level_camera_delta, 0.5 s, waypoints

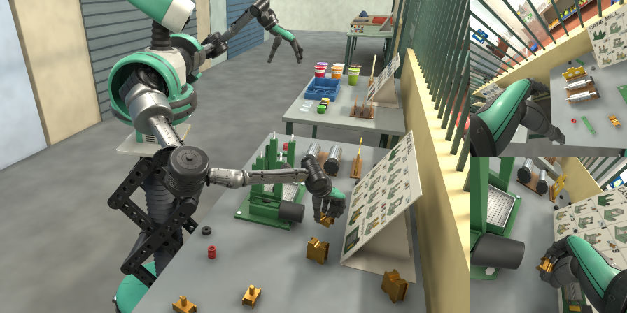R 263 643 889, 1 100 0, 67 -1 74, 24, tips 16 27 124, 21 66 126, 4 65 125, -13 63 122, -28 62 109. L 194 280 1425, -1 100 -1, -100 -1 3, 96, tips 15 12 123, 21 -106 124, 4 -106 125, -13 -107 122, -28 -104 102. Base. Camera 706, 0 44 90, 100 1 0

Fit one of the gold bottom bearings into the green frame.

R471407582505486495482t499509498i500494498m500497499r501499500l500501500 L500500501 B500500500
